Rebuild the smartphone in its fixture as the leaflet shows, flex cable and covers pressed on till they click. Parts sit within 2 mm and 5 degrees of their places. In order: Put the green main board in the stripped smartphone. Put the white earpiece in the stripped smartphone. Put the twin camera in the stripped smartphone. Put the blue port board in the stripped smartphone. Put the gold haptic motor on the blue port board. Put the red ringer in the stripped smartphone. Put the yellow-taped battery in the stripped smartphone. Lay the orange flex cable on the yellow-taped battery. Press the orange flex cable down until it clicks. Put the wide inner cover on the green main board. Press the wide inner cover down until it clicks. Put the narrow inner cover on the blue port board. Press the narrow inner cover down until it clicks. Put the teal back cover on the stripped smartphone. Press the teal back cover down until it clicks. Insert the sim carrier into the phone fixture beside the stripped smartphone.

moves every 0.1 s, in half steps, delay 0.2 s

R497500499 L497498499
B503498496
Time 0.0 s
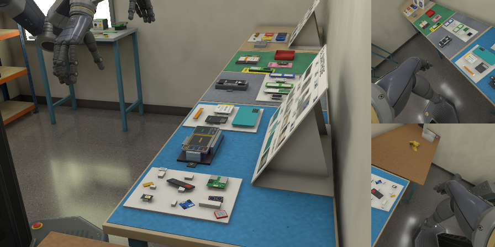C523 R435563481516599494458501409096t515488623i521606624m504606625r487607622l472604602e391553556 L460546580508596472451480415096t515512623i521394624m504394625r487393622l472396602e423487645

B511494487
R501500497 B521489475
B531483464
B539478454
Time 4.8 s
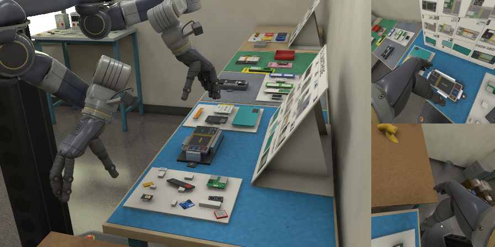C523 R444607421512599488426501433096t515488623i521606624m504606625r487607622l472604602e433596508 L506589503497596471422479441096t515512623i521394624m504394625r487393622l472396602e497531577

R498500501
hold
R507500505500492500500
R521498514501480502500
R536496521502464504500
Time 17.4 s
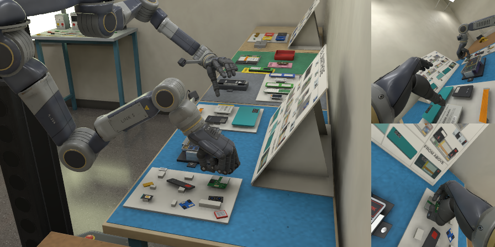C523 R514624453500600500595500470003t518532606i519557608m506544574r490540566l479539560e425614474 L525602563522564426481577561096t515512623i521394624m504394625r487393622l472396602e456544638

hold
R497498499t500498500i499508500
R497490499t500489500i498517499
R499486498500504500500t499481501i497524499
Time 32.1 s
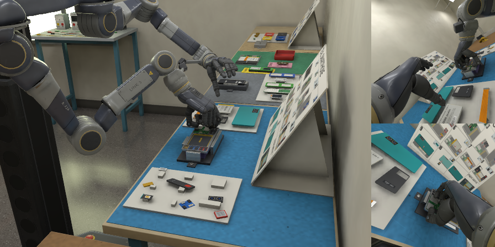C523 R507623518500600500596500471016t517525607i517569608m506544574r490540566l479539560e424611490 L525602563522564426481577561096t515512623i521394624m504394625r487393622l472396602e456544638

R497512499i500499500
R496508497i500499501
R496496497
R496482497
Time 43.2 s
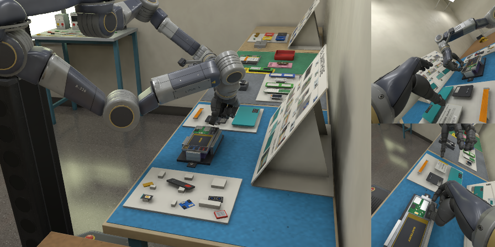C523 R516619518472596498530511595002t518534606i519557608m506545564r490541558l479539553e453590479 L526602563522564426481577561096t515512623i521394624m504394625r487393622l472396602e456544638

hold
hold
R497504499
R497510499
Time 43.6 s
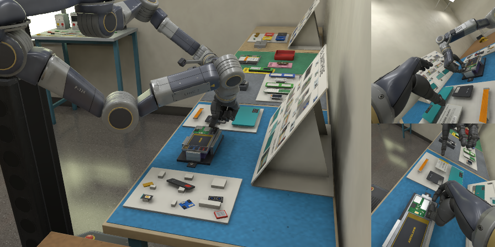C523 R515621518473596498530510595002t518534606i519557608m506545564r490541558l479539553e452590479 L525602563522564426481577561096t515512623i521394624m504394625r487393622l472396602e456544638

hold
hold
R500498500
hold
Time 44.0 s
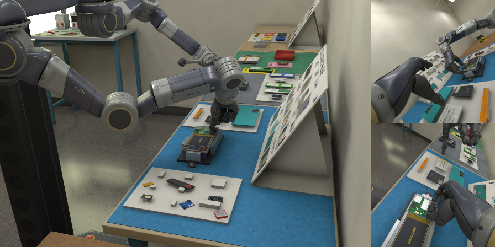C523 R515622518473596498530510595002t518534606i519557608m506545564r490541558l479539553e452591479 L525602563522564426481577561096t515512623i521394624m504394625r487393622l472396602e456544638

R501500502
R501500502503500501500
R500498500507500496500
R499498498511500494500
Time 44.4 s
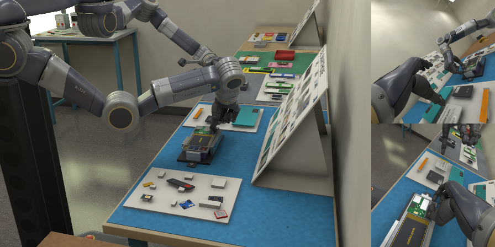C523 R516623518473596498530510595002t518534607i519556608m506545564r490541558l479539553e452590479 L525602563522564426481577561096t515512623i521394624m504394625r487393622l472396602e456544638

R496498497512500493500
R496498497512502493500
R497498499509502495500
hold
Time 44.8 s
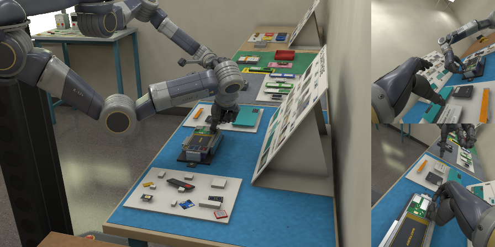C523 R516623518476597506531502595002t518534607i519556608m506545564r490541558l479539553e451592479 L525602563522564426481577561096t515512623i521394624m504394625r487393622l472396602e456544638

hold
R497500499t500503498i501497498l500499500
Rt500501499i500499499l500500501
Rt500499500i500501500l500501500
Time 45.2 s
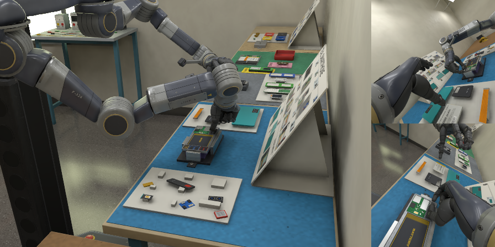C523 R516623518478597509531499595002t518534607i519556608m506545564r490541558l479539553e450594478 L525602563522564426482577561096t515512623i521394624m504394625r487393622l472396602e456544638

Rt500498500i500502500l500501500
Rt500496500i500504500
Rt500496500i499507500m500499502r500500502l501500501
Rt500499500m500499505r500499505l501499504
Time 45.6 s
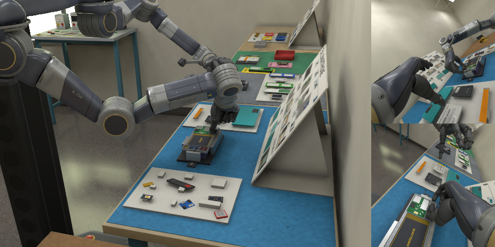C523 R516623518478597509531499595004t519532607i519558608m506545564r490542558l478540553e450594478 L526602563522564426481577561096t515512623i521394624m504394625r487393622l472396602e456544638

Rt499500500i499503500m500500506
R497496499t499501500m500500506r500499505l500500503
R497490499m500500505l500500502
R497482499
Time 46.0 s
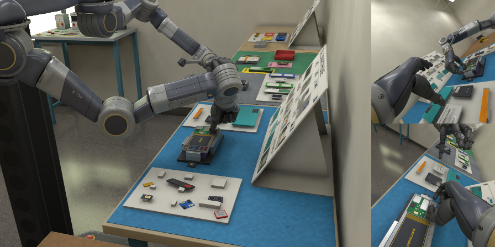C523 R516623518478597509531499595009t518530607i518564608m506544570r490541563l479539557e450594478 L525602563522564426481577561096t515512623i521394624m504394625r487393622l472396602e456544638

R497474499r500500501l500500502
R499472498r500500501
R499480498
hold
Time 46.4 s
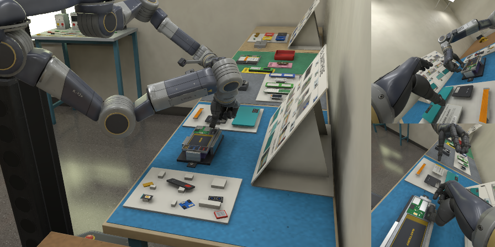C523 R516619518478597509531499595008t518530607i518564608m506543574r490540565l478539559e450593478 L525602563522564426481577561096t515512623i521394624m504394625r487393622l472396602e456544638

hold
hold
R495494482499508498500t499492501i499508500
R493488461498518496500t499489500i499511499
R491492432497530495500i499509500
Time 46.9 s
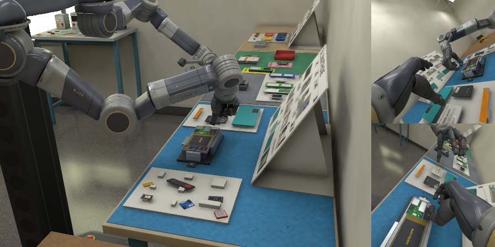C523 R516617518478597509531499595008t518530607i518564608m506543574r490540566l478539560e451592478 L526602563522564426481577561096t515512623i521394624m504394625r487393622l472396602e456544638

R487500409497542495500
R486502398497548495500
R488502397494548494500
R488502397493548495500
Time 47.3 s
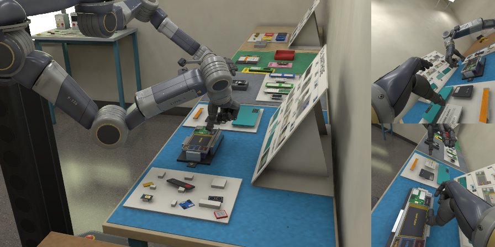C523 R515616505483598511551499586024t517520607i517574608m506544574r490540566l478539560e445600474 L525602563522564426481577561096t515512623i521394624m504394625r487393622l472396602e456544638

R488504397493548495500e467526488
R488504397491548496500
R488504397492548498500
R490502397492548498500
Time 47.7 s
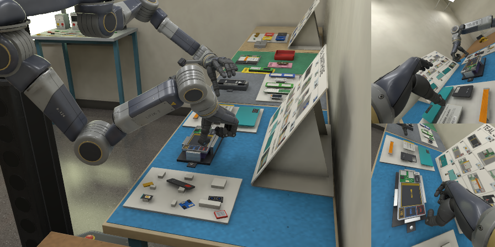C523 R514617482492599512579499561024t517519607i517574608m506544574r490540566l478539560e436607469 L525602563522564426482577561096t515512623i521394624m504394625r487393622l472396602e456544638

R489502399492548498500
R489502399492548498500
R489504399490548499500
R491504403491546500500
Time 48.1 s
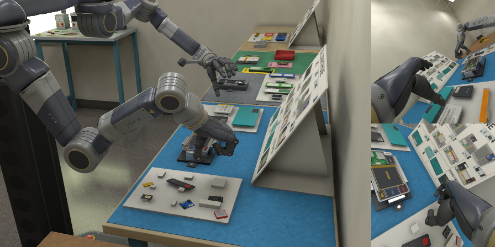C523 R513618460498600508596499528024t517519607i517574608m506544574r490540566l478539560e430611466 L525602563522564426482577561096t515512623i521394624m504394625r487393622l472396602e456544638

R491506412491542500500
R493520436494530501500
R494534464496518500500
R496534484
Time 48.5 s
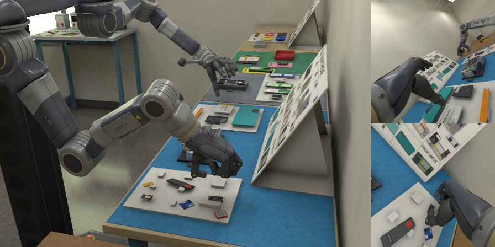C523 R511619438500600502600500493024t517519607i517574608m506544574r490540566l478539560e429612464 L525602563522564426482577561096t515512623i521394624m504394625r487393622l472396602e456544638

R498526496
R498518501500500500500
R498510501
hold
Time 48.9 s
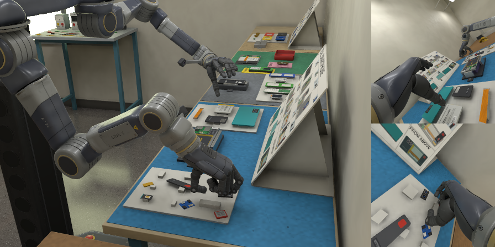C523 R511626433500600500599500485024t517519607i517574608m506544574r490540566l478539560e425613464 L525602563522564426481577561096t515512623i521394624m504394625r487393622l472396602e456544638

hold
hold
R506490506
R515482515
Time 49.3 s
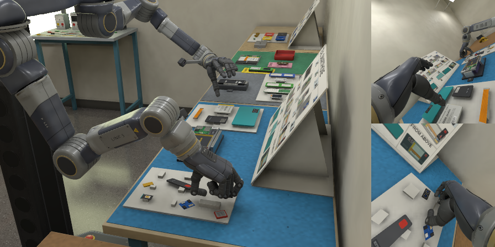C523 R511627433500600500599500485024t517519607i517574608m506544574r490540566l478539560e425614464 L525602563522564426481577561096t515512623i521394624m504394625r487393622l472396602e456544638

R524488523
R528500526
R521506518
R508510507
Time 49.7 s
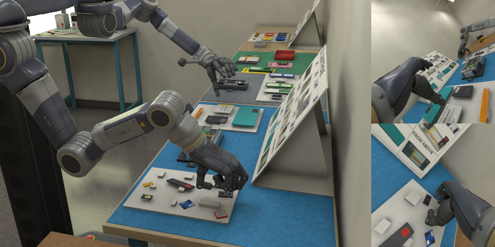C523 R515625437500600500599500485024t517519607i517574608m506544574r490540566l478539560e427612465 L525602563522564426481577561096t515512623i521394624m504394625r487393622l472396602e456544638

R501508502
R497506499
hold
hold
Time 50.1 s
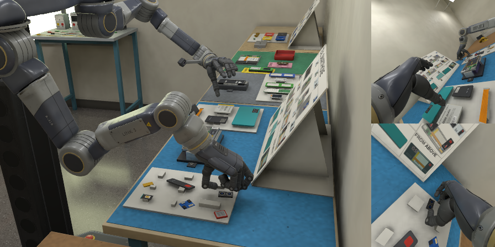C523 R518627439500600500599500485024t517519607i517574608m506544574r490540566l478539560e428612465 L525602563522564426481577561096t515512623i521394624m504394625r487393622l472396602e456544638

hold
R497508499
R497514499
R497514499
R497510499
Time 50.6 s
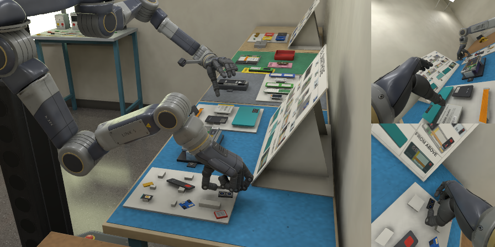C523 R518628439500600500599500485024t517519607i517574608m506544574r490540566l478539560e428612465 L525602563522564426481577561096t515512623i521394624m504394625r487393622l472396602e456544638

R499506498
hold
R497500499500502500500
Ri499501500
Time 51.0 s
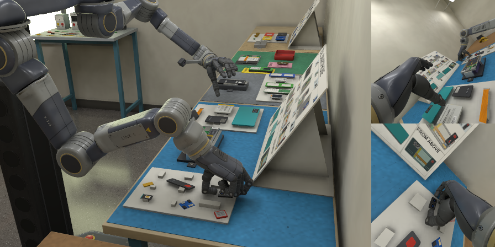C523 R518630439500600500599500485024t517519607i517574608m506544574r490540566l478539560e427613466 L525602563522564426482577561096t515512623i521394624m504394625r487393622l472396602e456544638

hold
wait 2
Rt500504500i500496501
hold
Ri500495500
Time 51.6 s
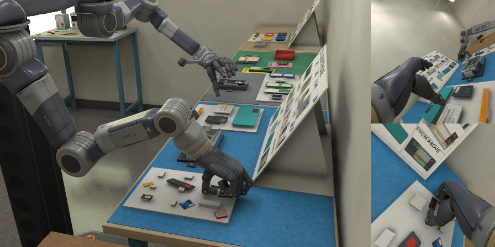C523 R517630439500600500599500484024t517519607i516574607m506544574r490540566l478539560e426613466 L525602563522564426481577561096t515512623i521394624m504394625r487393622l472396602e456544638

Rt501503500i501495500
Ri501495500
Rt500503500i500495500
Rt499500499i500498499
